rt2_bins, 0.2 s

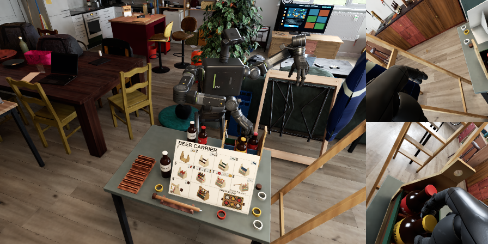R 482 61 169, 0 0 -100, 55 83 0, 39, tips 15 19 125, 23 73 126, 6 73 126, -10 41 61, -21 40 55. L 338 357 459, 0 0 -100, -100 0 0, 96, tips 15 12 123, 24 -105 124, 6 -106 125, -10 -40 66, -21 -39 60. Base. Camera 1476 -379 993, -81 5 -59, 6 100 1

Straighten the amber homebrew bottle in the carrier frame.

0 128 128 142 129 128 128 153 128 128 128 128 128 128 128 128 128 128 126 130 128 127 130 128 128 128 128 128 128 0 128 128 128 128 128 128 128 128 128 128 128 128 128 128 128 128 128 128
